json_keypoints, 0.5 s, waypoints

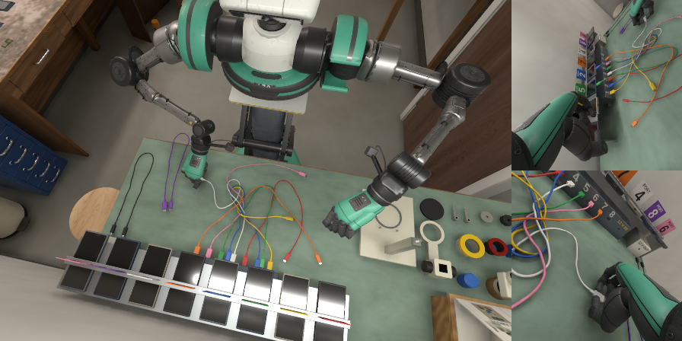R 342 -197 -4, 2 -9 -100, 99 -15 4, 2, tips 18 34 106, 19 57 108, 7 45 62, -10 43 55, -22 42 51. L 482 281 231, 33 15 -93, -42 91 0, 14, tips 17 -26 106, 17 -68 108, 6 -44 75, -10 -40 66, -21 -39 60. Base. Camera 672 90 909, -41 -9 -91, -20 98 0
{"right": {"points": [338.9, -186.7, 115.7, 330.6, -195.6, -4.2, 352.6, -198.8, -3.4], "thumb": [17.7, 34.1, 106.1], "index": [19.0, 57.3, 107.8], "middle": [6.5, 45.4, 62.4], "ring": [-10.1, 42.8, 55.4], "little": [-21.9, 41.6, 50.5]}, "left": {"points": [442.2, 263.0, 342.3, 474.9, 296.9, 230.6, 489.5, 265.7, 230.7], "thumb": [17.3, -26.4, 106.5], "index": [17.4, -67.9, 107.7], "middle": [6.3, -43.6, 74.5], "ring": [-9.7, -40.0, 66.3], "little": [-21.3, -38.7, 59.6]}, "base": [0.0, 0.0, 0.000]}

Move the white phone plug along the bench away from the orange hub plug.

{"right": {"points": [339.2, -186.5, 115.9, 329.7, -195.2, -4.0, 353.6, -198.7, -3.2], "thumb": [17.7, 33.0, 106.1], "index": [18.7, 58.3, 107.7], "middle": [6.6, 45.4, 62.3], "ring": [-10.4, 42.2, 55.7], "little": [-21.5, 41.6, 50.5]}, "left": {"points": [442.7, 263.0, 342.0, 475.2, 297.1, 230.3, 490.0, 265.5, 230.4], "thumb": [16.7, -25.8, 106.0], "index": [17.5, -68.0, 107.4], "middle": [6.4, -43.7, 73.8], "ring": [-9.9, -40.2, 65.6], "little": [-21.6, -39.5, 58.9]}, "base": [0.1, 0.1, 0.000]}
